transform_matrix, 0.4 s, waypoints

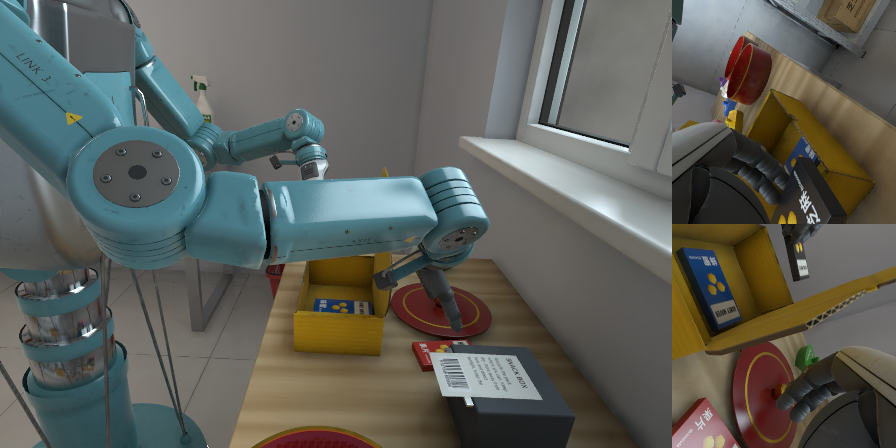R 624 -235 824, 41 0 -91, 4 100 2, 66, tips 15 6 125, 21 87 125, 4 87 125. L 485 52 831, 34 -6 -94, 16 99 -1, 52, tips 15 -14 124, 21 -82 126, 4 -80 125. Base. Camera 377 -707 1134, 16 92 -35, 99 -15 4
right matrix: -0.912 0.042 0.407 0.624 0.047 0.999 0.004 -0.235 -0.407 0.023 -0.913 0.824; gripper: 0.066; thumb: 0.015 0.006 0.125; index: 0.021 0.087 0.125; middle: 0.004 0.087 0.125
left matrix: -0.926 0.165 0.339 0.485 0.152 0.986 -0.065 0.052 -0.345 -0.008 -0.938 0.831; gripper: 0.052; thumb: 0.015 -0.014 0.124; index: 0.021 -0.082 0.126; middle: 0.004 -0.080 0.125
base: 0.000 0.000 0.000

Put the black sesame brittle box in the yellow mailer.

right matrix: -0.912 0.042 0.407 0.624 0.047 0.999 0.003 -0.235 -0.407 0.022 -0.913 0.824; thumb: 0.015 0.006 0.124; index: 0.021 0.088 0.125; middle: 0.004 0.088 0.125
left matrix: -0.925 0.182 0.333 0.472 0.167 0.983 -0.072 -0.087 -0.341 -0.010 -0.940 0.828; gripper: 0.037; thumb: 0.016 -0.024 0.123; index: 0.020 -0.073 0.125; middle: 0.004 -0.079 0.125
